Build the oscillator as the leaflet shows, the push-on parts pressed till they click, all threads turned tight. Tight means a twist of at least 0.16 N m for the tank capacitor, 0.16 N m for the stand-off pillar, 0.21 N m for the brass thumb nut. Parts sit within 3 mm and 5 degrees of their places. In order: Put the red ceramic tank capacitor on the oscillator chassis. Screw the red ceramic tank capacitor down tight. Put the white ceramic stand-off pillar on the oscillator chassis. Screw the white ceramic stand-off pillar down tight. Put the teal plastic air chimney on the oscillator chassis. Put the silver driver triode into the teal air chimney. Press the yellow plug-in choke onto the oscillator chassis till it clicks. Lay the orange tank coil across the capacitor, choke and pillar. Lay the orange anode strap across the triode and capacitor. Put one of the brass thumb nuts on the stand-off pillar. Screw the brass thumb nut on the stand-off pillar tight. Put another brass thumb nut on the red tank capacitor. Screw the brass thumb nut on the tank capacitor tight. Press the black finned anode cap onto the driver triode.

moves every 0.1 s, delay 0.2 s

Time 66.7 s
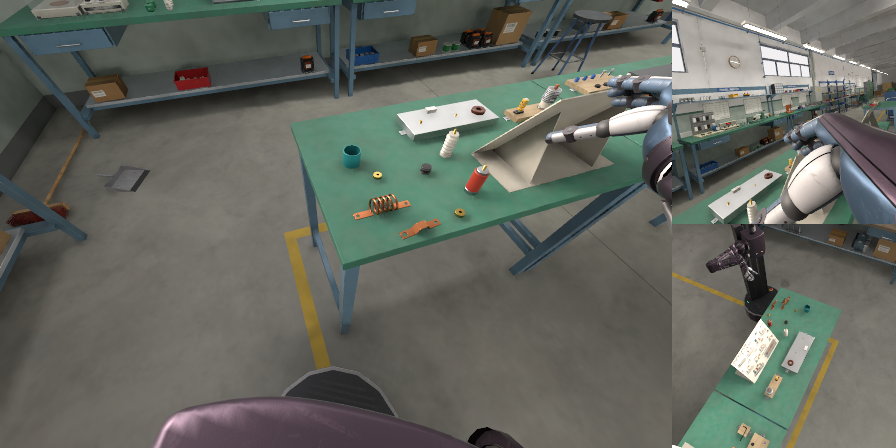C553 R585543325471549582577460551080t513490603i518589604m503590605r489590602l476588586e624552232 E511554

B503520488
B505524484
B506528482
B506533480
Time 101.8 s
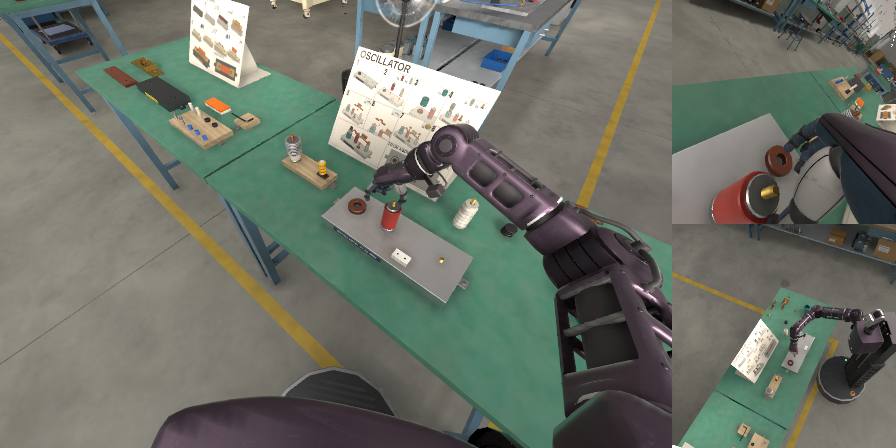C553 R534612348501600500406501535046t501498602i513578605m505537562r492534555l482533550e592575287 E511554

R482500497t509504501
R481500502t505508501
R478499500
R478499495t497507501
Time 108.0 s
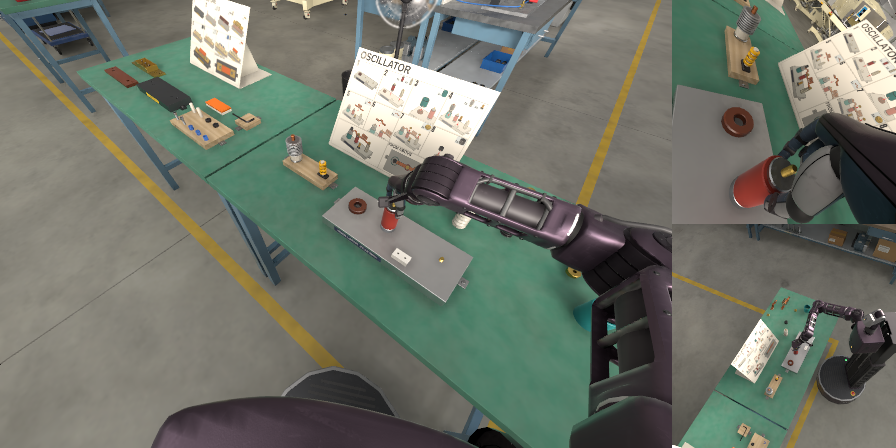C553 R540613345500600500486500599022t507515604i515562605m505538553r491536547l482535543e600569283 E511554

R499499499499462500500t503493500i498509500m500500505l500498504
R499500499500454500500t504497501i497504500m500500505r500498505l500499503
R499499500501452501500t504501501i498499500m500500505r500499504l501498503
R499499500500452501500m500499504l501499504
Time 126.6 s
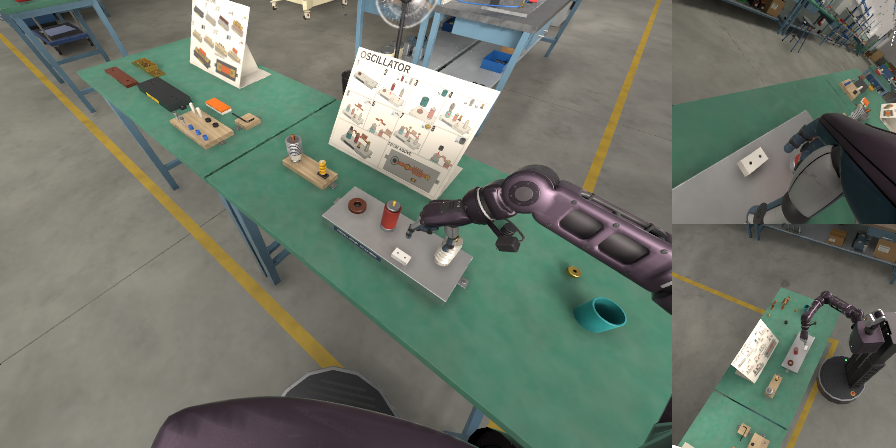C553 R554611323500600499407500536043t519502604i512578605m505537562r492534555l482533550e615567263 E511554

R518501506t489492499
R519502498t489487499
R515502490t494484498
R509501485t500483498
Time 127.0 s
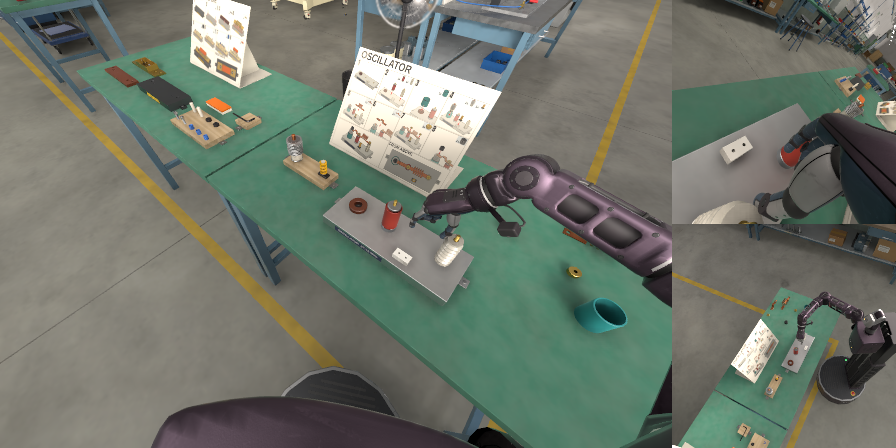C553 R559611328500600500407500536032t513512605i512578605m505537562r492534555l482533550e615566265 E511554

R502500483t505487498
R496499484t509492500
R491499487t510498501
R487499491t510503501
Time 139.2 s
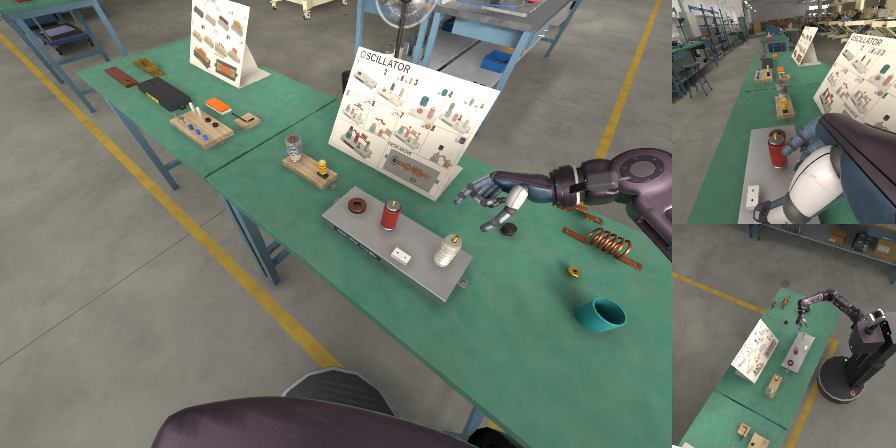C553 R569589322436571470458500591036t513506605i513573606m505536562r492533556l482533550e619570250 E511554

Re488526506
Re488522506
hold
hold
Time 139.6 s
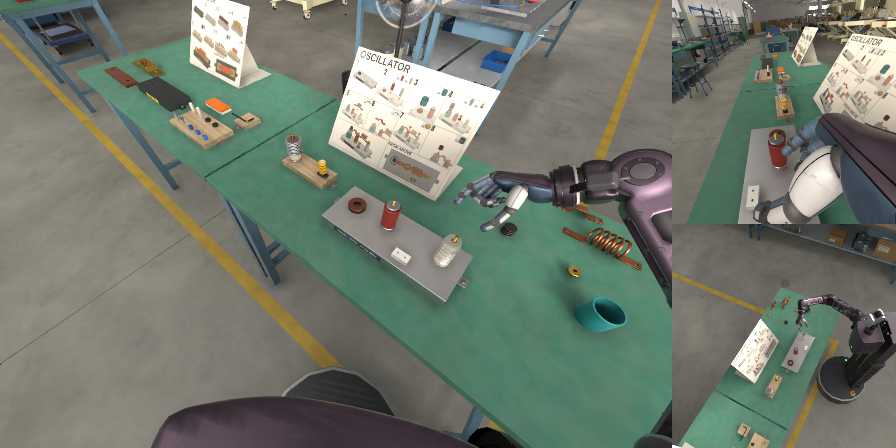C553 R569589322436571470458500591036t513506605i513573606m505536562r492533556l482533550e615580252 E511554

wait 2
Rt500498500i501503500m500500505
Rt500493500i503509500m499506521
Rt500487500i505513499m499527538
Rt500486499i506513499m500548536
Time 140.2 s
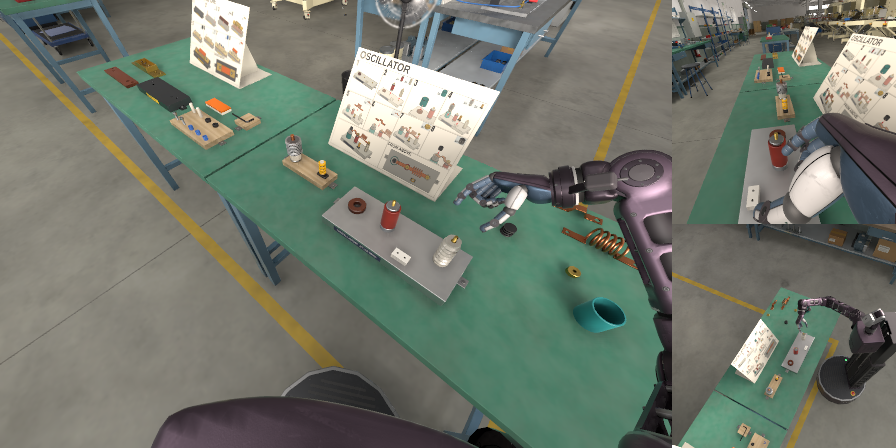C553 R569589322436571470458500591036t513506605i513573606m505536563r492533556l482533550e613583253 E511554

Rm501542520
Rm501529504
hold
hold
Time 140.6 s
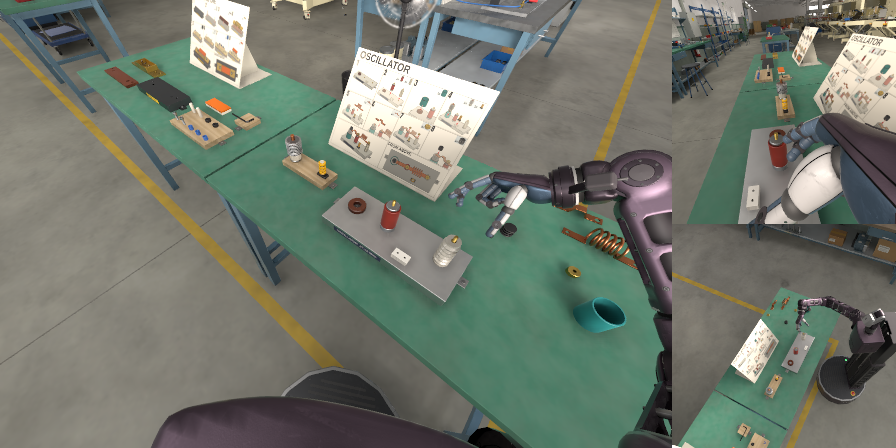C553 R569589322436571470458500591079t512491604i519588604m505577606r492533556l482533550e614583253 E511554

Rm500502500
hold
R499500499t500505501i500496501m500496500
R507500495500503500500t500510503i500494502m500496501r500500499
R517501490500507500500t500504501i500496501m500498500r499500500e513488476
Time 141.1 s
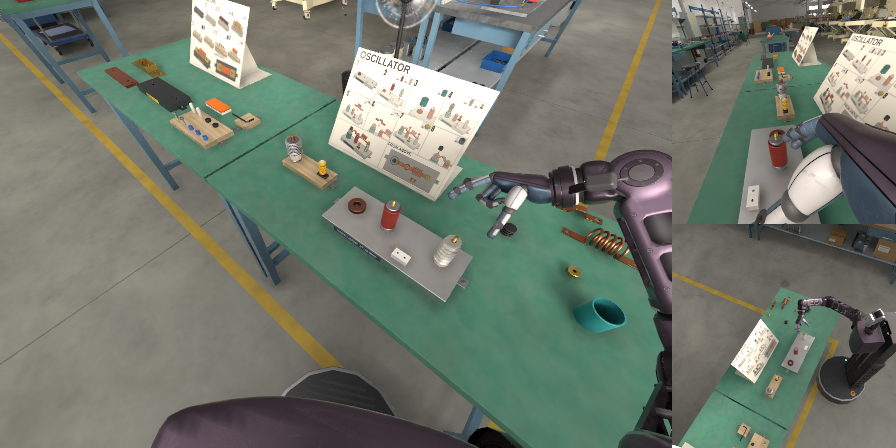C553 R569589322436571470458500591080t512490603i520589604m505590605r492533556l482533550e614583253 E511554

R530503483500511501500t500508501i500496501m500497500e516486463
R540504477499514501500t500517501i499491501m500491500r500500498l501500498e515485454
R544505475499516501500t500501500i500499500m500499500r500501500l501500500e513480450
R544505474500516501500t500492499i500503499m500501500
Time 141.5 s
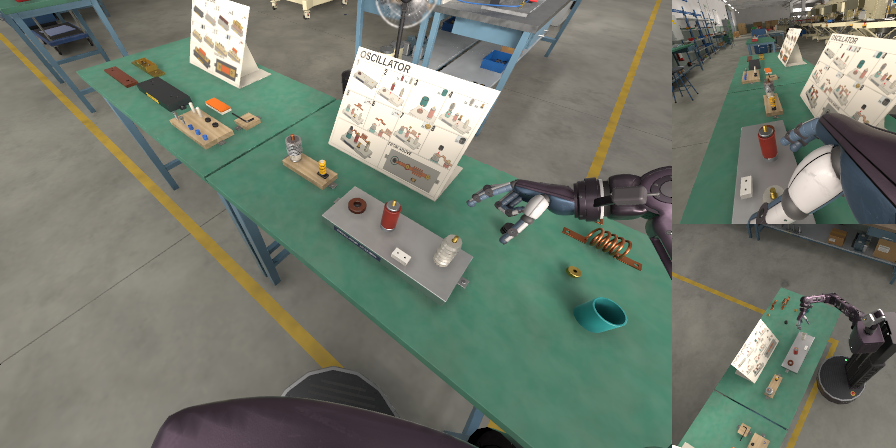C553 R578590318432570478469500595071t513500605i520582606m505585605r491533555l482533550e618580244 E511554

R541505476500515501500r500500501e507474456
R539505479500514501500e500491464
R538506479499514501500e494509470
R542508476499515501500e489521471
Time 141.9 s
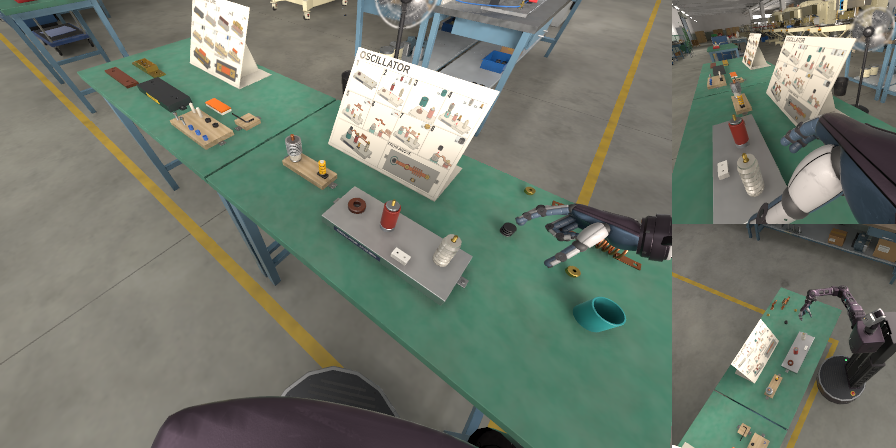C553 R596592309428569494491499600075t512496605i520583605m505584605r492534555l482533550e622570225 E511554

R546510473499517501500e487523472
R548512471500518501500e486522475
R548513472500518501500e487518479
R548515472499518502500e488514483
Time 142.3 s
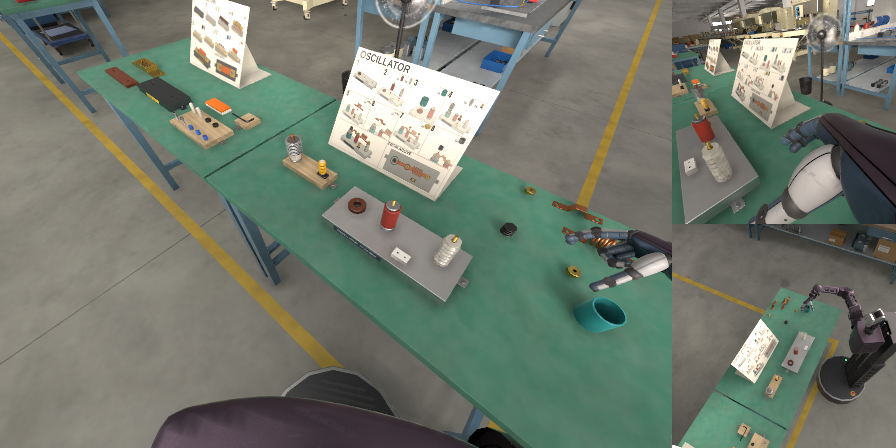C553 R614595299427568510514499599076t513495605i520584605m505584605r492534555l482533550e618576213 E511554

R547517473499518502500e490512487
R546520474500518501500e491511490
R545523475500518501500e492510493
R540528478500518501500e493510495
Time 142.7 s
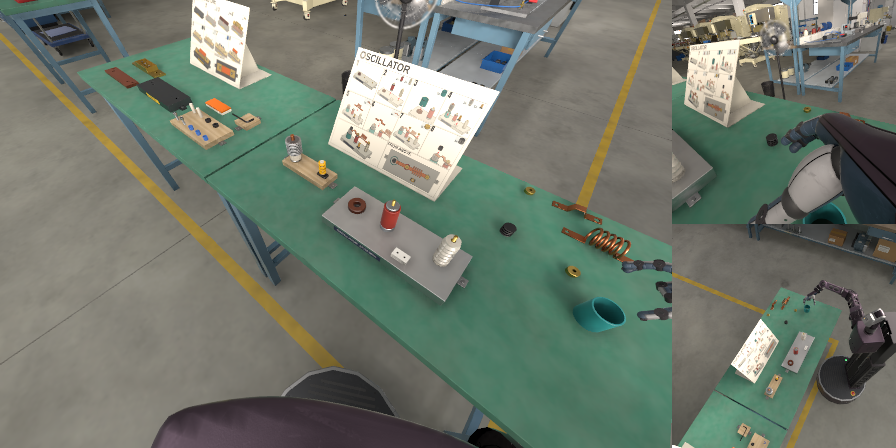C553 R634601289431566529538500592076t513495605i520584605m505584605r492534555l482533550e614582205 E511554

R534532483500517501500
R524532489500514501500
R513528495500510501500
R504517499499506501500
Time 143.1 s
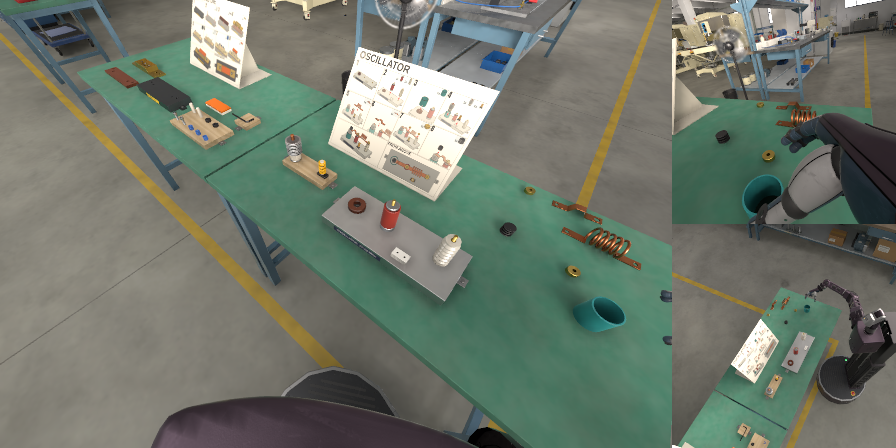C553 R651611281439565546560499580076t513495605i520584605m505584605r492534555l482533550e611586203 E511554

R500507500
hold
hold
hold
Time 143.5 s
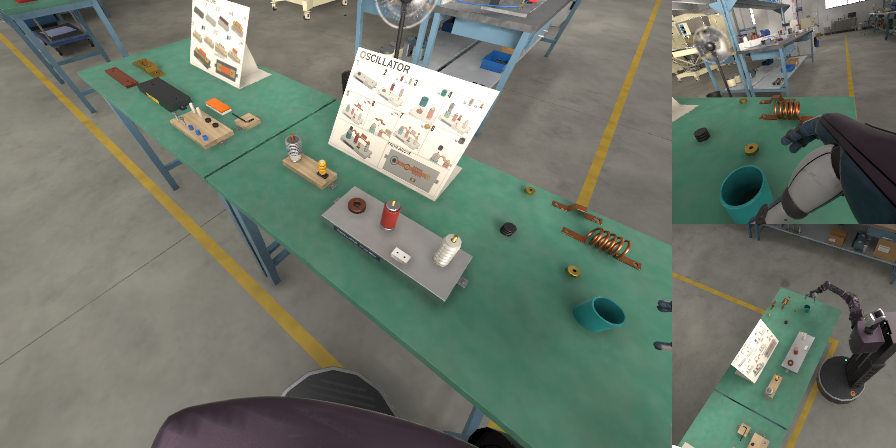C553 R653617281442564550565501576076t513495605i520584605m505584605r492534555l482533550e609589203 E511554

hold
R499500501
hold
hold
R499499501
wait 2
R494506505501500499500
R489512509
R484517512
R483519514
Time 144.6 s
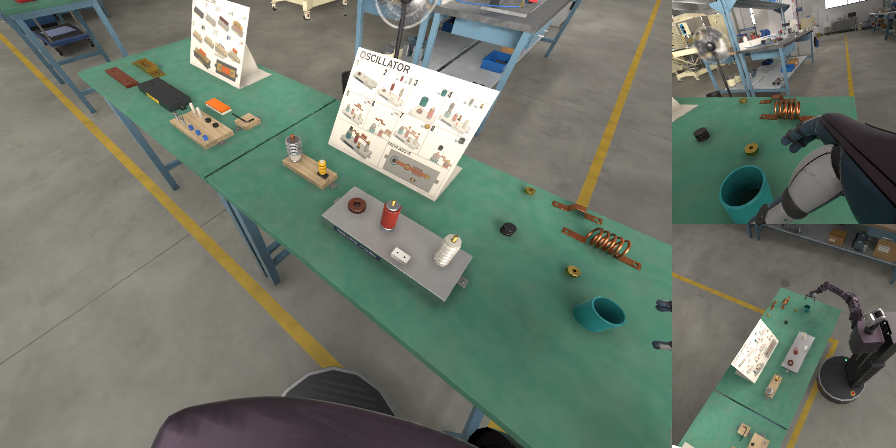C553 R653618281442564550565500576076t513495605i520584605m505584605r492534555l482533550e609590204 E511554

R483518514
R485515513
R488512510
R491509508
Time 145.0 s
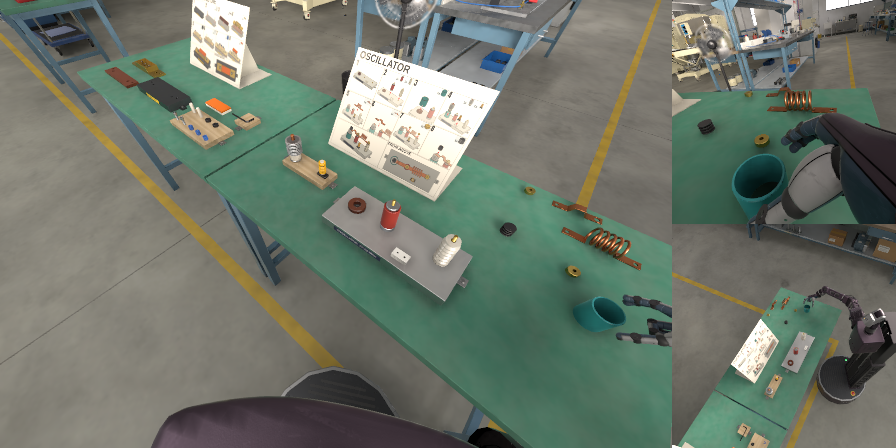C553 R647626287442564550565499576076t513495605i520584605m505584605r492534555l482533550e606594204 E511554

R494505504
hold
hold
hold
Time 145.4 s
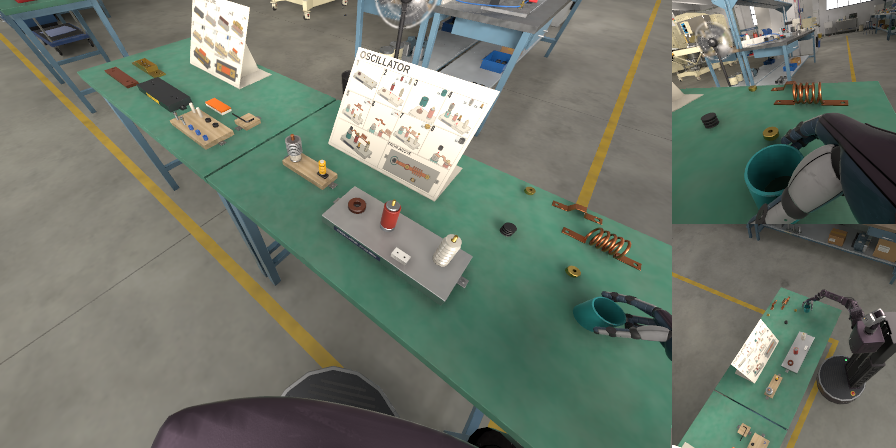C553 R643630290442564550565499576076t513495605i520584605m505584605r492534555l482533550e604597205 E511554

hold
R499499501t500504500i500495500m500495500
hold
R499498500i500495500m500495500
Rt500503500i500495500m500495500
Rt500503500i500495500m500495500
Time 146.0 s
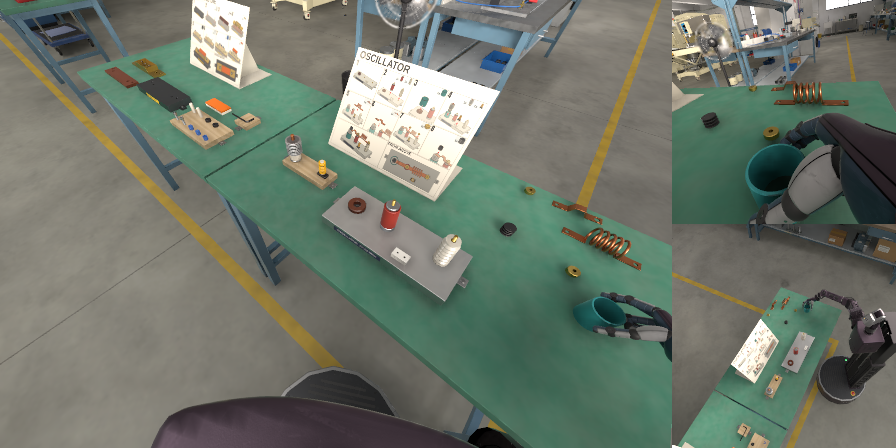C553 R643630290442564550565499576069t513498605i520579605m505580605r492534555l482533550e604597205 E511554

R499500501t500503500i500495500m500495500
Rt500503500i500495500m500495500
Rt500503500i500495500m500495500
Ri500495500m500495500
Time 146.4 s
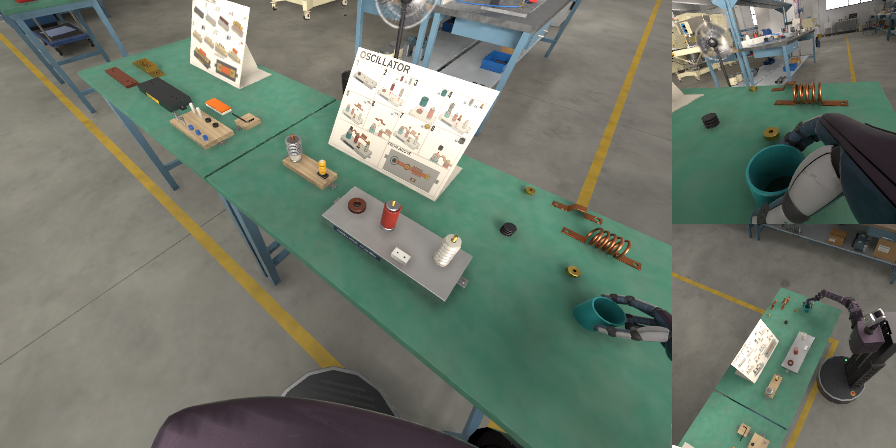C553 R643629290442564550565499576060t513502605i520574605m505574605r492534555l482533550e604597205 E511554

Rt500498500i501500500m500495500
Rt500503500i500499500m500498500
R499499500t500513500i500495500m500496499r500500498l500500499
Rt501522499i499490499m500493498l500500498
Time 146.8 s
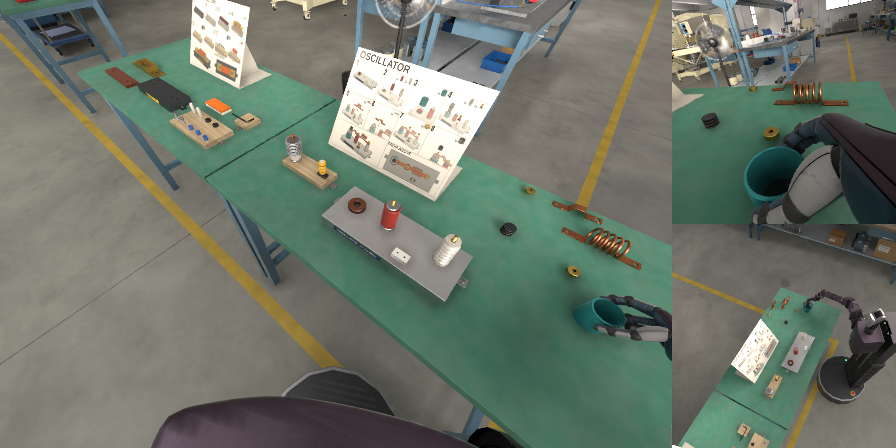C553 R643630290442564550565499576055t513502605i520570605m505569606r492534555l482533550e604597205 E511554

Rt501522499i499490499m500491498r500500497
R499493501t501522498i499489499m500489498l501500498
R499485500r500500498l501500498
R498476499500504500500r500500498
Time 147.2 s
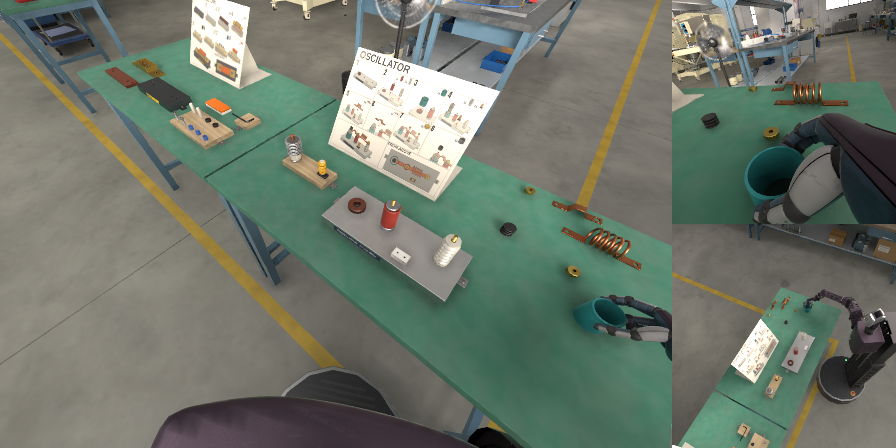C553 R643629290442564550565499576051t513505605i520569605m505569605r492533553l482533548e604597205 E511554

R496469498500508501500r500500498l500500498
R493462497500512501500e500482475
R492458496500515500500t502521498r500500498l500500498
R490455495500516500500
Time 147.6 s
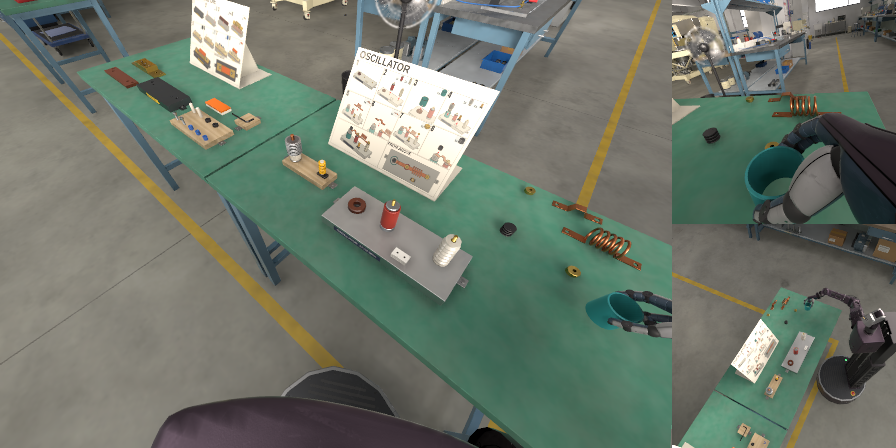C553 R642619289446564554571500571051t512505605i520569605m505569605r492533551l482533545e605593200 E511554

R489455495500516500500
R488458495501516500500r500501499l500501499
R488462495501515501500
R489470495500512501500
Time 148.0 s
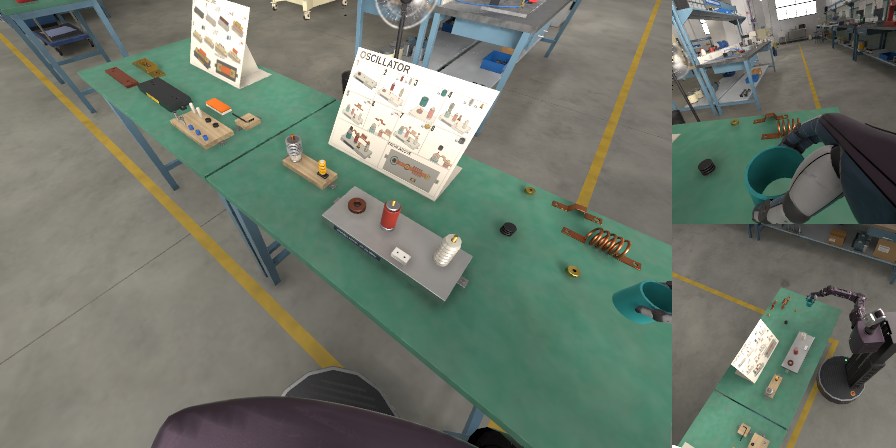C553 R639601287460565565585500553051t513505605i520569605m505569605r492533549l482533544e604585189 E511554

R490478496500509500500
R494489498t501521498r500501499l500501499
R497496500
R499499501500500501500
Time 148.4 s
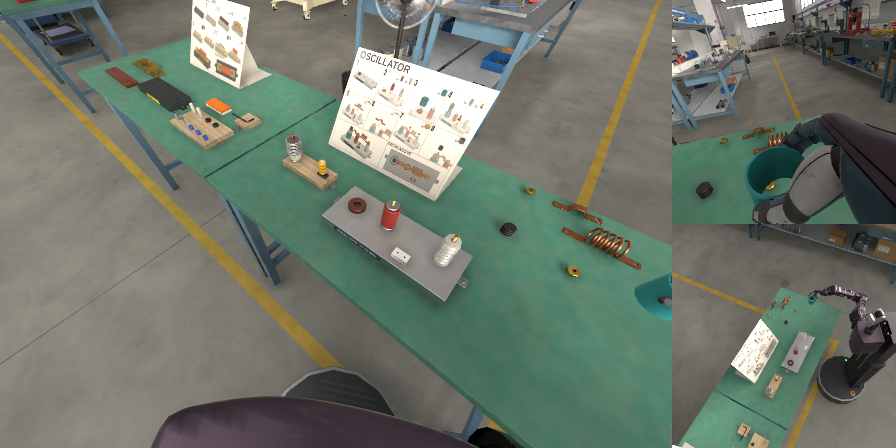C553 R636589285471564571592499538051t513505605i520569605m505569605r492534548l482534543e602584186 E511554

hold
Rr499501499
B500502500
B501506498
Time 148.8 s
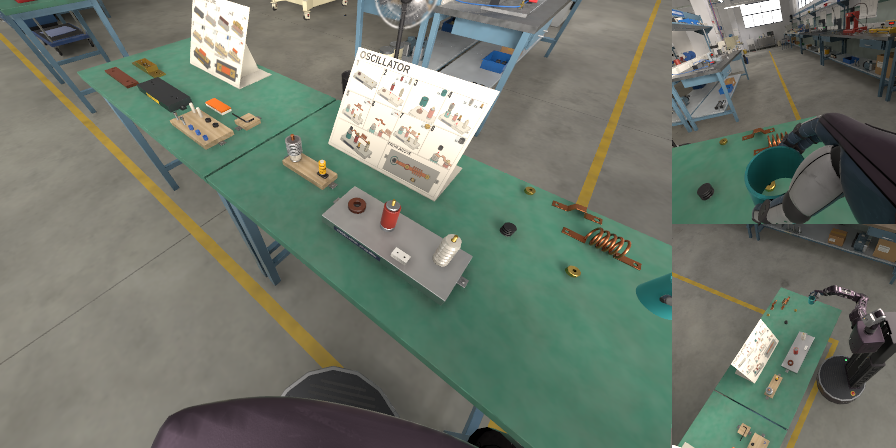C553 R635589285471564571593500538051t513505605i520569605m505569605r492535547l482535543e602584186 E511554

B503513496
B505521495
B506528493
B508534491
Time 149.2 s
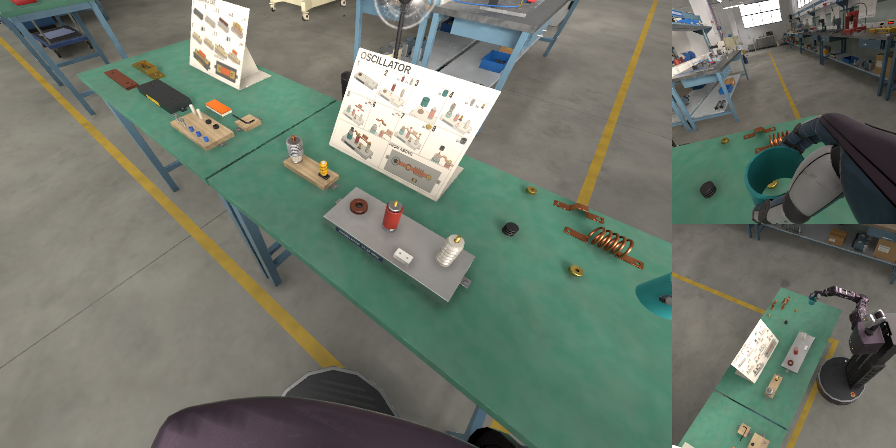C553 R635589285471564571592500538051t513505605i520569605m505569605r491536547l482535542e602584186 E511554

R499500500 B510541489
R499500501 B511546488
B511551487
B512556486
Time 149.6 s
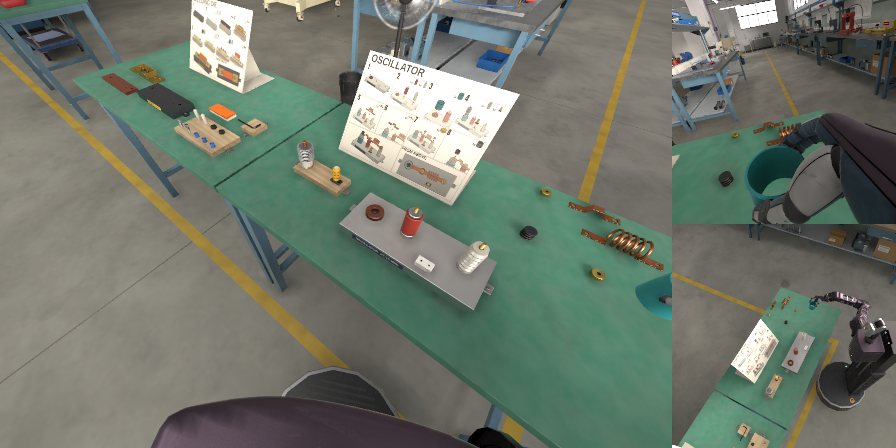C553 R635589285471564571592500538051t513505605i520569605m505569605r491536547l482535542e604584185 E511554

B514559484
B515563483
B515566483
B516568483
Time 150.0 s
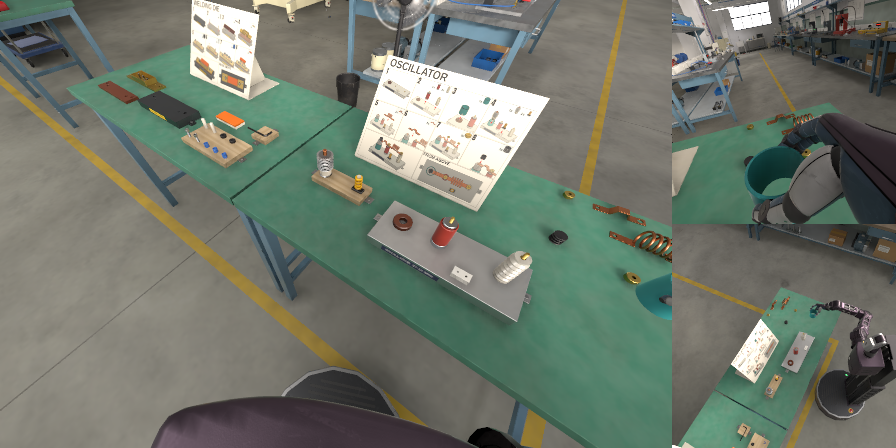C553 R635589285471564571592500538051t513505605i520569605m505569605r491536547l482535542e605584185 E511554

B517569482
B516568482
B516569481
B516567482
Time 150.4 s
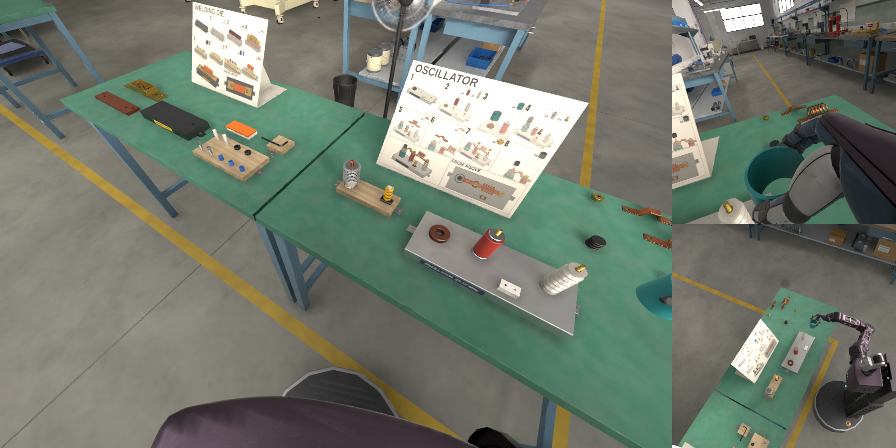C553 R635589285471564571592500538051t513505605i520569605m505569605r491536547l482535542e606584185 E511554

B516567483
B514562484
Rt500521498 B514560484
B513557485
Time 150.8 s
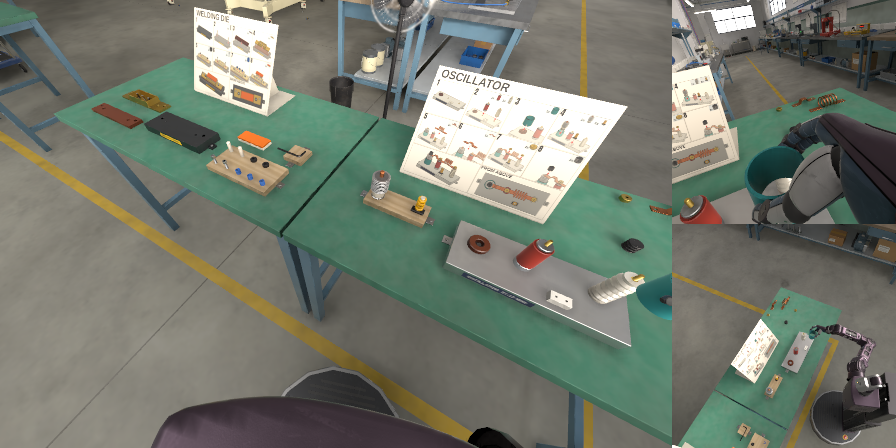C553 R636589285471564571592500538051t513505605i520569605m505569605r491536547l482535542e606584185 E511554

B512552487
B511547488
B510540489
B508535490
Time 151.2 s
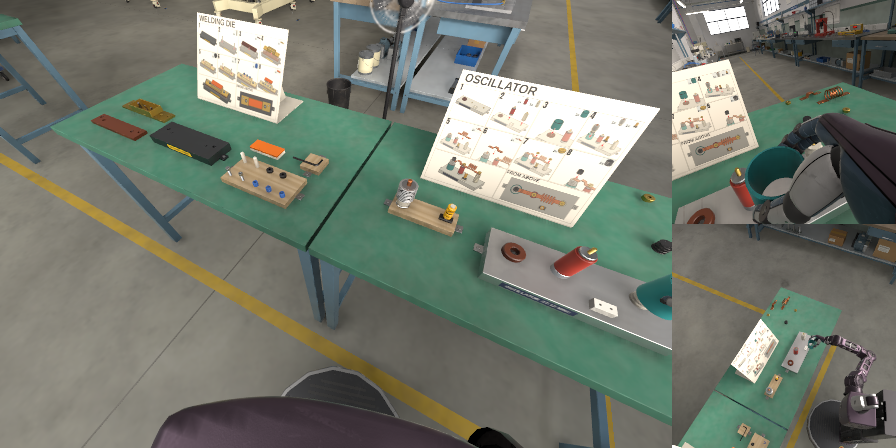C553 R636589285471564571592500538051t512505605i520569605m505569605r491536547l482535542e605584185 E511554

B506529492
B505522495
B503515497
B502508498
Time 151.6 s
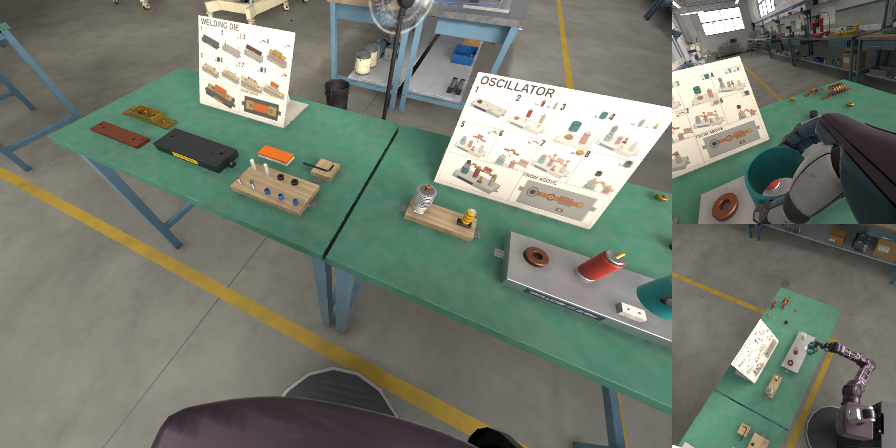C553 R636589285471564571592500538051t512505605i520569605m505569605r491536547l482535542e604584185 E511554

hold
hold
hold
hold
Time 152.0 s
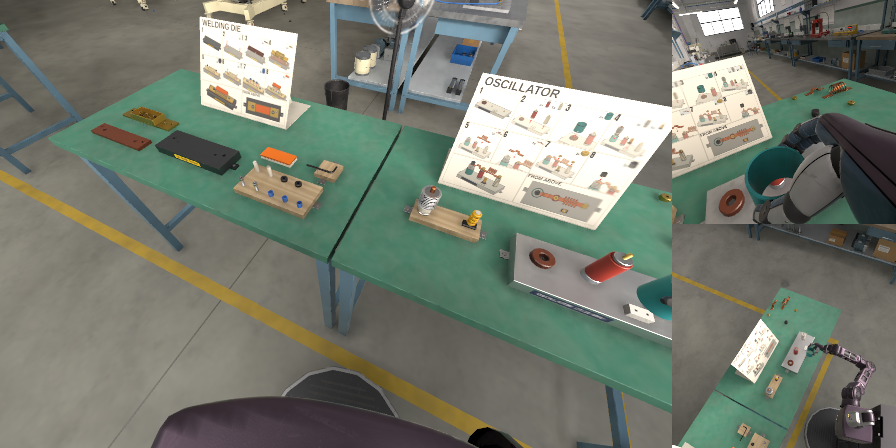C553 R636589285471564571592500538051t512505605i520569605m505569605r491536547l482535542e602584186 E511554

hold
hold
hold
E498500
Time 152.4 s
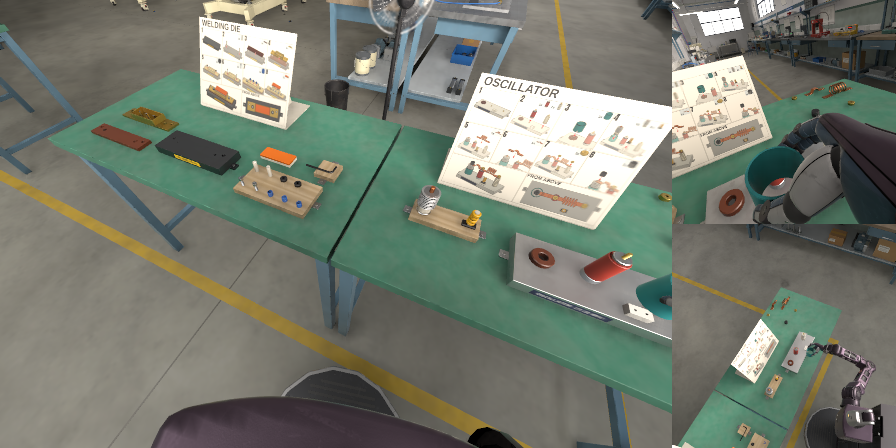C553 R635589285471564571592500538051t512505605i520569605m505569605r491536547l482535542e602584186 E511554

E482499
E453498
E419497
E393496
Rt502521498 E381495
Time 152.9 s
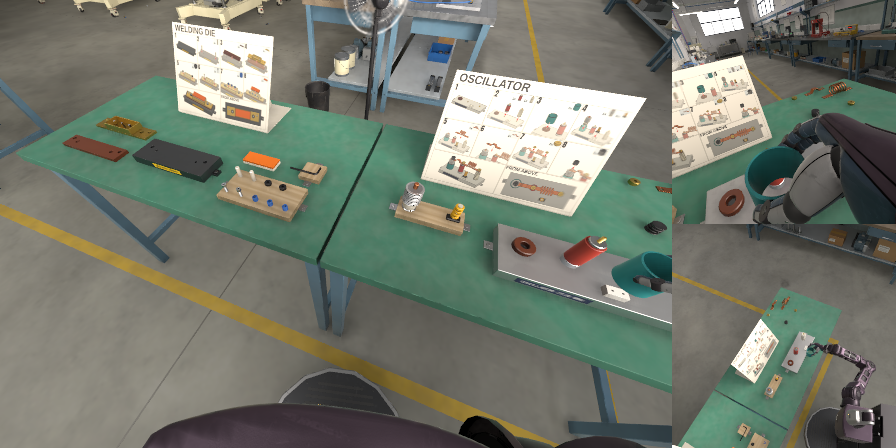C553 R629589299463564567588500548051t512505605i520569605m505569605r491536547l482535542e606584197 E504553

E387495
E410496
E444498
hold
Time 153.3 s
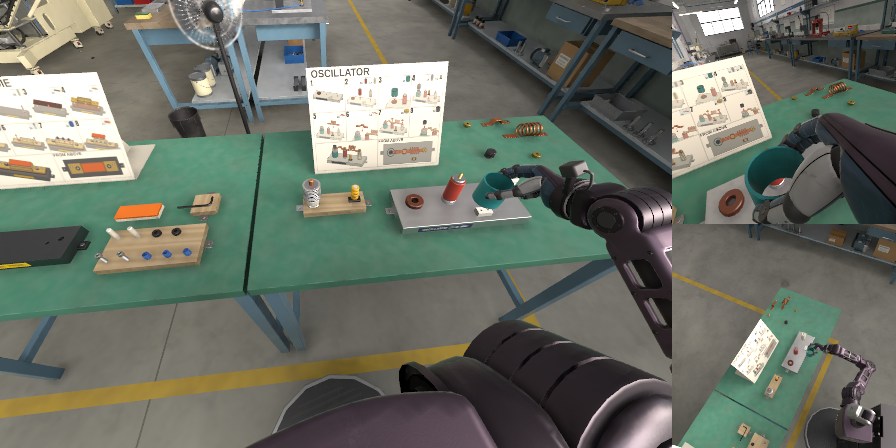C552 R582589348435564542554500584051t513505605i520569605m505569605r491536547l482535542e611585248 E476552

hold
hold
hold
hold
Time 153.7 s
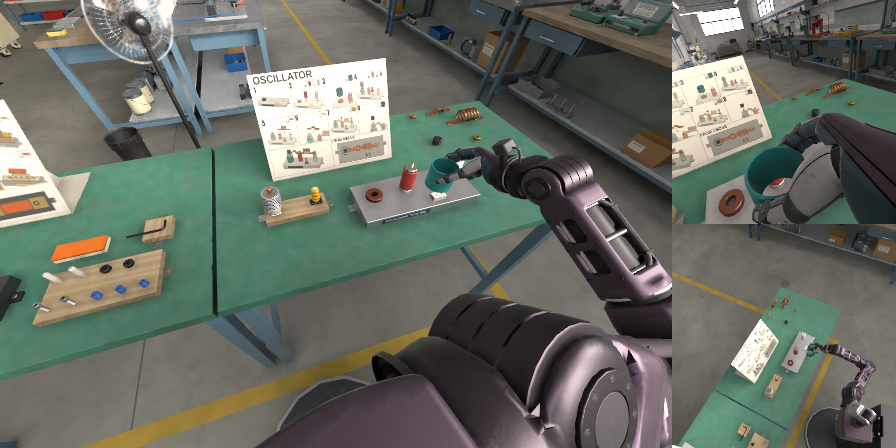C552 R565590358430564532542500591051t513505605i520569605m505569605r491536547l482535542e608585262 E468552

hold
R490502504500502500500
R481505510500504500500
R471510515500506500500
R465513518500507499500
R461518520500508499500
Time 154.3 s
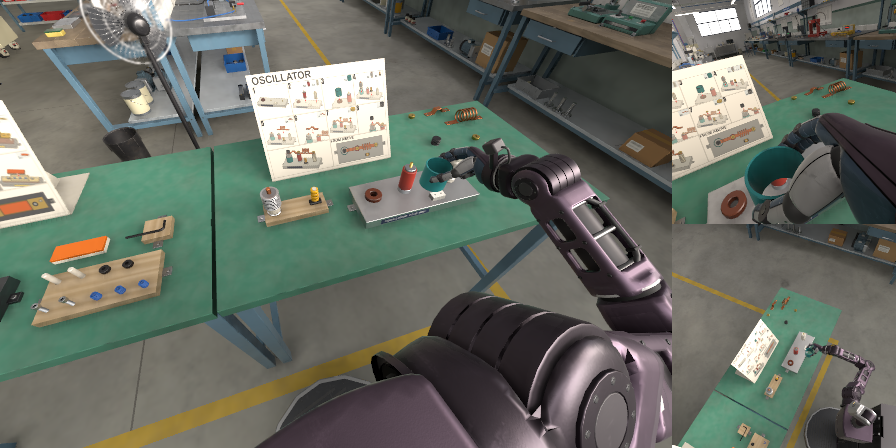C552 R562591360431564534544500590051t513505605i520569605m505569605r491536547l482535542e607585265 E468552

R459522521500509500500
R460526521500510500500
R463529520500510500500
R468531517500509500500
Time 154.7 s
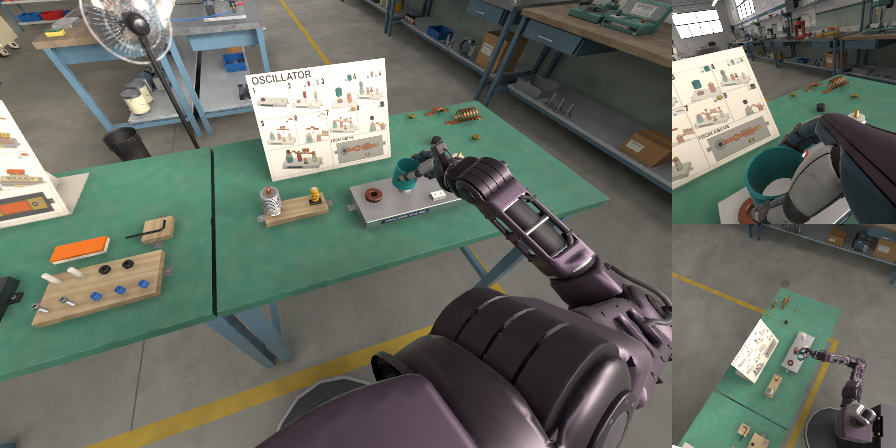C552 R547598368435564541554500584051t513505605i520569605m505569605r491536547l482535542e602589278 E468552

R473532513500508500500
R480528509500506500500e475522509
R486523505500504500500e482516504
R492514502500503500500
